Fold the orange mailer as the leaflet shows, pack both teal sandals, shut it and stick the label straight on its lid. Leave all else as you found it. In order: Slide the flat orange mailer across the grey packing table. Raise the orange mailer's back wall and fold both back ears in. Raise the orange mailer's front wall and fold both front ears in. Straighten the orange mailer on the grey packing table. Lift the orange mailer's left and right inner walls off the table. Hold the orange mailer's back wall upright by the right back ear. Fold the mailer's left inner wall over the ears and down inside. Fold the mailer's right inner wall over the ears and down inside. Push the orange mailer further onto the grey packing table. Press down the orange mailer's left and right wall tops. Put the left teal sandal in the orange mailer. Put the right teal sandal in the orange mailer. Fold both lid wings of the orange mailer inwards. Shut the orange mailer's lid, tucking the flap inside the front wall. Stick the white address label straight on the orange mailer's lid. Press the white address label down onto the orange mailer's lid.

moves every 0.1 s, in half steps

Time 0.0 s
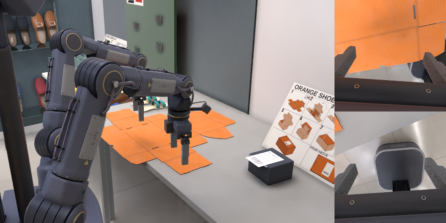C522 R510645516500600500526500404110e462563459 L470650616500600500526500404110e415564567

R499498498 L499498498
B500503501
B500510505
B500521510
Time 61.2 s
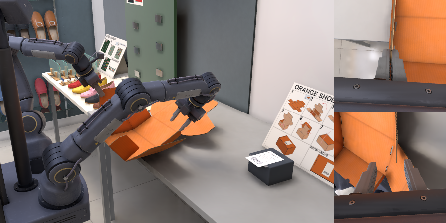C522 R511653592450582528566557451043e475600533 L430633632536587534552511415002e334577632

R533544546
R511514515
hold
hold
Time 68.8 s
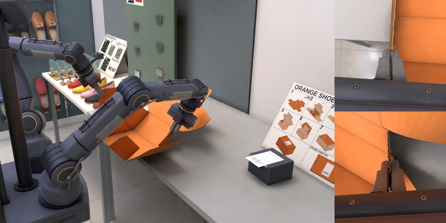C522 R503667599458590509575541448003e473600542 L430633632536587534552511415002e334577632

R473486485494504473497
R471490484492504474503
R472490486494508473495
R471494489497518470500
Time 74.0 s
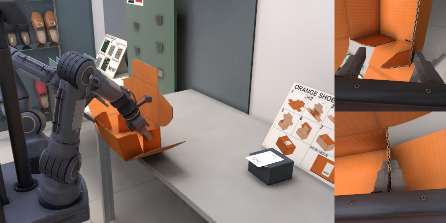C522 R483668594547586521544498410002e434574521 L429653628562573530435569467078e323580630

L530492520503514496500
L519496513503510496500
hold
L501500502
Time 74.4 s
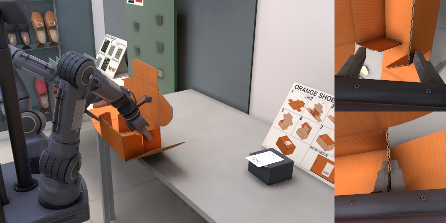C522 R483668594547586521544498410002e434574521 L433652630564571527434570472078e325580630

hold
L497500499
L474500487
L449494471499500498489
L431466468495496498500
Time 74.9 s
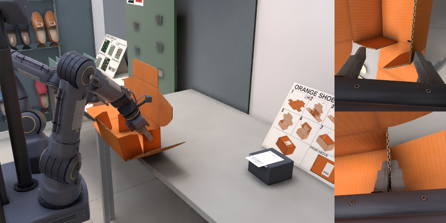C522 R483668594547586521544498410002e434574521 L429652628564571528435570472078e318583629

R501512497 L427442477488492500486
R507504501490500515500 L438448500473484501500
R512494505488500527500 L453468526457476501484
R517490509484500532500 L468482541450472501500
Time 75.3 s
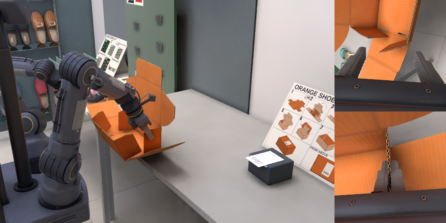C522 R485667594539591518544499410002e436574522 L414642627562576521439563452078e301595629

R519492510483500530500 L471486546450470501500
R520494512484500529500 L474488544452470500500
R520494512484500529500 L474488544452470500495
R520496512482500529500 L474486544450470501500
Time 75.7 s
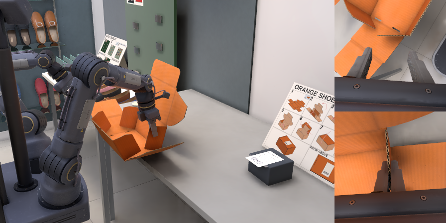C522 R488665596519598508544498410002e443577530 L409640636559580507451543424057e296599627

R520498512483500528500 L473486545450470501500
R513500507491500517500 L474486544452470500500e497502499
R505500502497500504500 L476486543452472500496
L475486542452472500500
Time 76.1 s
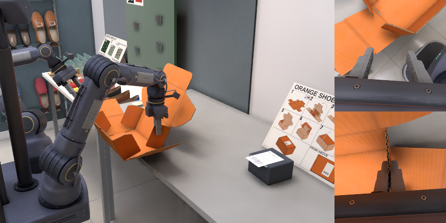C522 R491664598503600498545497411002e449581537 L403636647560579487472506404053e296599626

L474486544452470500500
L477488545453470501500
L479490548450470501497
L482500549452470500500
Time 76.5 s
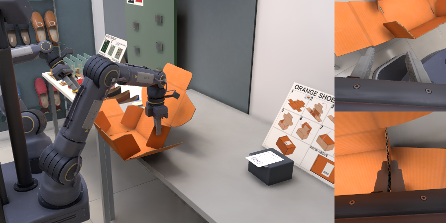C522 R491664598503600498545497411002e449581537 L398634657564572473494469405050e298597626

L484510553452470500500
L489524554452470500500
L494536559452472500500
L496540562453472501500e542482545
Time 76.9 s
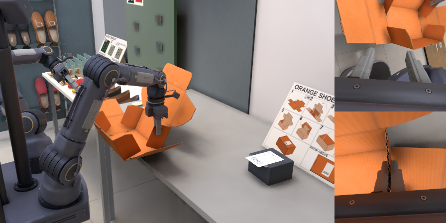C522 R491664598503600498545497411002e449581537 L396639669571560463513437423050e305592631

L498542561453470501500
L512548546459472500500
L525550532465478499500
L520532516479486500500
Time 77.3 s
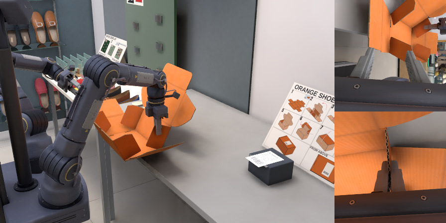C522 R491664598503600498545497411002e449581537 L399649680578548459525417450050e311592643

hold
hold
hold
hold
hold
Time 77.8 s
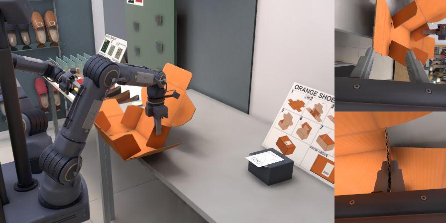C522 R491664598503600498545497411002e449581537 L399650681579547460527416453050e312593645

hold
L500498496
hold
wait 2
L504526503493500495496
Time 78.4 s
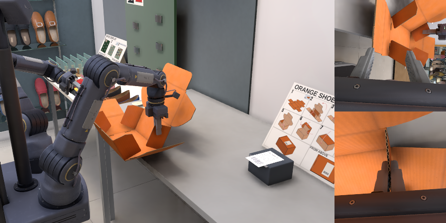C522 R491664598503600498545497411002e449581537 L400650680579547460527416453050e312593644

L511552508483500491488
L523554501483502491500
L533542489493500495480
L537528479497500499500
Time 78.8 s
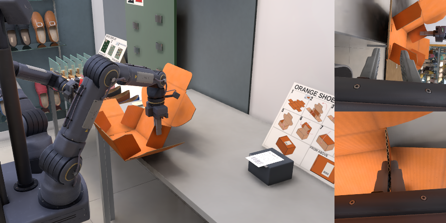C522 R491664598503600498545497411002e449581537 L404660681581538455521410462030e308604656

L536520478500500500500
L523510485
hold
hold
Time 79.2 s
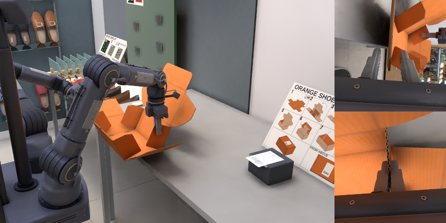C522 R491664598503600498545497411002e449581537 L409663678581538455521410462030e309606658

L499498498500500500470
hold
hold
hold
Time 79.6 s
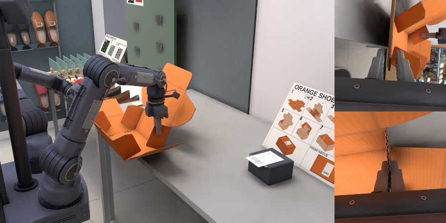C522 R491664598503600498545497411002e449581537 L409663678581538455521410462010e309606658

hold
hold
hold
hold
L507474487514500508500
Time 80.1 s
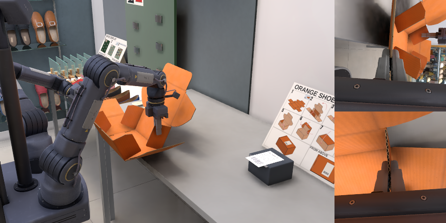C522 R491664598503600498545497411002e449581537 L409663678581538455521410462002e309606658

L512452477527500515500
L516444471531500519500
L516450471529500516500
L518456467528500517500e528448427
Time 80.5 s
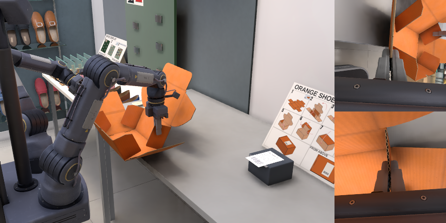C522 R491664599503600499545497411002e449581537 L413652672574558467533425443002e317588643

L518460467527500515500e495482450
L519458464527500515500e478500464
L523456459528500517500
L525456454530500517500
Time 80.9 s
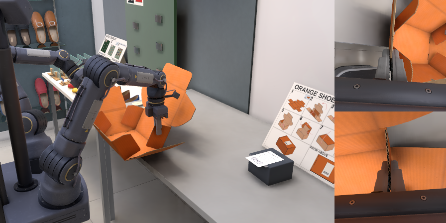C522 R491664598504600498545497411002e449581537 L417644665566572481542443429002e315586633

L527460450530502517500
L529464449530502517500
L530466447530502517500
L530470444530502517500
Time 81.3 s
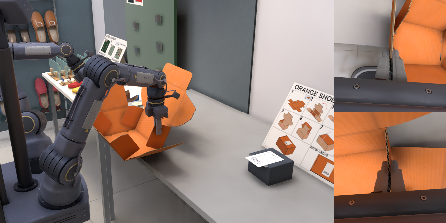C522 R491664598504600498545497411002e449581537 L422637656557582497547464419002e315584630

L532474443531500519500
L532480443530500517500
L533484440530502517500
R495502496503500494500 L533490440530502517500
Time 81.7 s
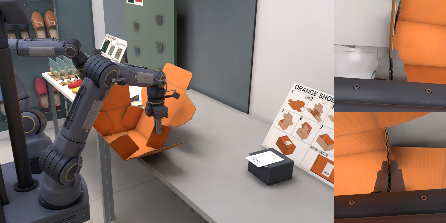C522 R491664598504600498545497411002e449581537 L429633644546587517550491414002e324581631

R486502492509500483500 L533494440530500517500
R481504487516500475500 L525496451524500514500
R480506486517500472500 L513500474511502508500
R480508486515500473500
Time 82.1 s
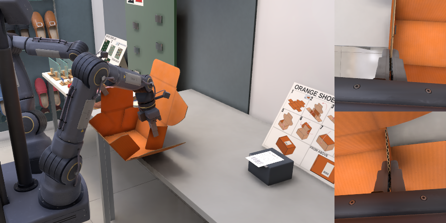C522 R488665596523597510544498410002e442577529 L434632635537587533550511414002e337577634

R480508488515500473500
R480510488516500475500 L499500498500500500500
R481510487516500475500
R483510491512500480500
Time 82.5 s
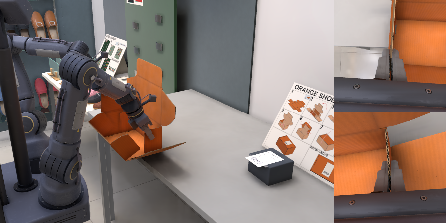C522 R484667594542588521544500410002e435574521 L434633635537587533549512414002e337577634

R489504497505500493500
R495502498
hold
hold
R499508498495500498500
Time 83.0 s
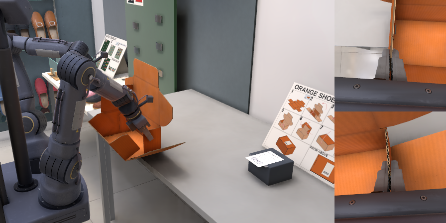C522 R484667594544587522544500410002e434574520 L434633635537587533549512414002e337577634

R501512497489500497500 L499500498498500501528
hold
hold
hold
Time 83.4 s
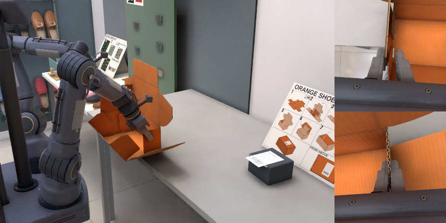C522 R484668594546587521544498410002e434574521 L434633635537587532549511414025e337577634

R501512497491500500500
hold
L501500497500504500520
L507502484503530498500
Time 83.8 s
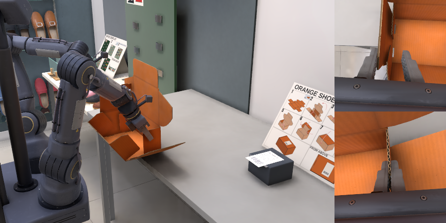C522 R484668594546587520544498410002e434574521 L434633634537587532548511413045e337577634

L514504472506556499525
L508508466507568501500
L500510463508570502525
L490512466509570504500
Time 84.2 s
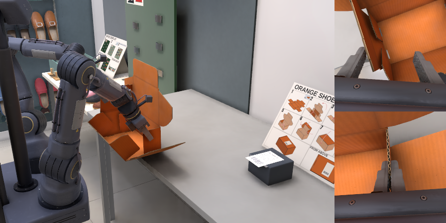C522 R484668594546587520544498410002e434574521 L436634628548586517506516401084e331578633

L484514468510572506526
L478520473511570508500
L473526481511568508500
L468530488512568509500
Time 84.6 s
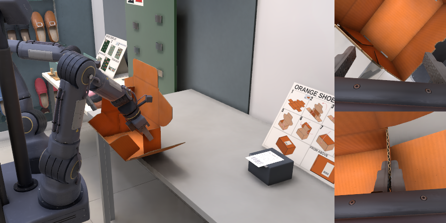C522 R484668594546586520544498410002e434574521 L432638623548588501462522410110e326580633

L465528495513570511500
L470526508514570513500
L478526517519560513500
L482530517529528507500
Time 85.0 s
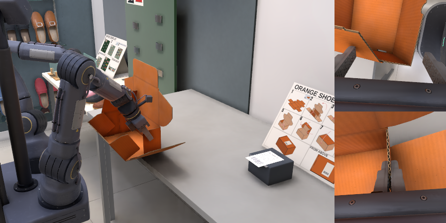C522 R484668594546587520544498410002e434574521 L425644624537592488419526447110e326581634

L484536512540492498500
L485538506545474491500
L488536507546472488489
L500534512541476479500
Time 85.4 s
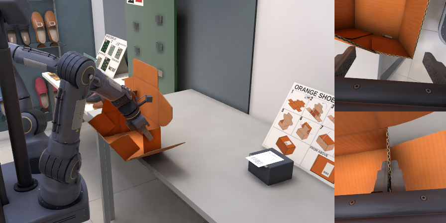C522 R484668594546587520544498410002e434574521 L421652626540589521427545449110e325581634

L511530515534482471479
L520510512518496479500
L525494509505508493490
L530486508502514499500
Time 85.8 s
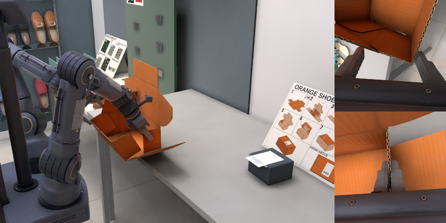C522 R484668594546587520544498410002e434574521 L424655629550578538438563453083e328580634

L533486509503518496496
L534486508503522494500
L534488511504524491500
L531492510506526490500
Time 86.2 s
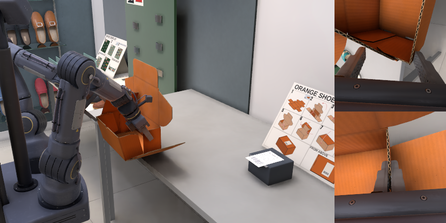C522 R484668594546586520544498410002e434574521 L430653631557576532434565462078e327580633

L525494507506526490500
L514496504504516491500e490506506
hold
L504500500500502500500
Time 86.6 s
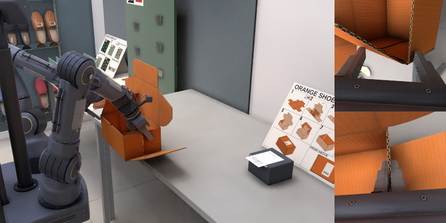C522 R484668594546586520544498410002e434574521 L434652632566571526434571474078e325581634

hold
hold
L502504492498524508488e491508512
L502508487495548516484e490514526
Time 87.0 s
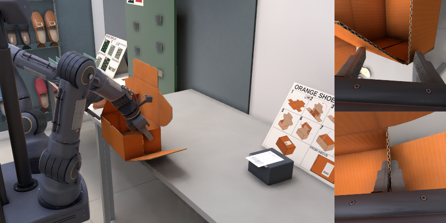C522 R484668594546586520544498410002e434574521 L434652632565572525433570475078e325581635

L500510484493556525500e506506527
L498512485495550532489e534490511
R503512496 L499514487500546541500
L499514489503544546500
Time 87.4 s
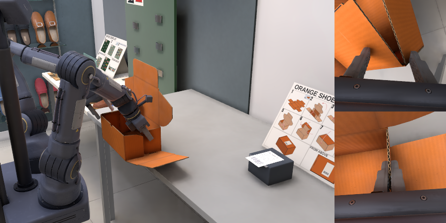C522 R484668594546587520543498410002e434574521 L433654630553585499415553500064e330580637

L494514494507544549503
L492514498509540548500
L499514503507526537497
L506518506508512526495
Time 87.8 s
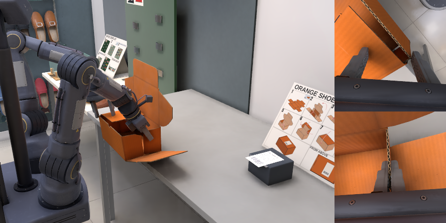C522 R484668594546587520544498410002e434574521 L433657629518598493407520530069e348574631

L505522504508508518500
L503526501507508517493
L500530500505506518500
L500532500506502515493
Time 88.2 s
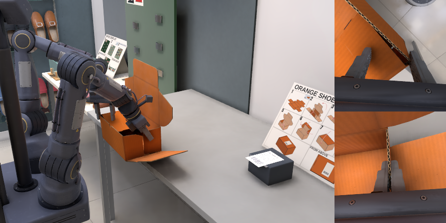C522 R484668594546587520544498410002e434574521 L433661629504600497407505536060e359573628

L498536501505500509500
L500538500501500502492
L497534502
L498532501499500498491
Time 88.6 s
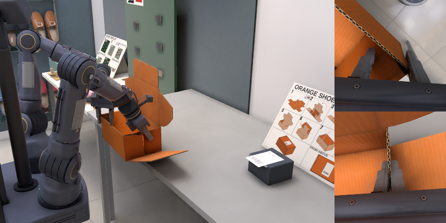C522 R484668594546587520543498410002e434574521 L432666630499600499407500536049e363573627

L497528502
L498526501
L497522502
L495516503
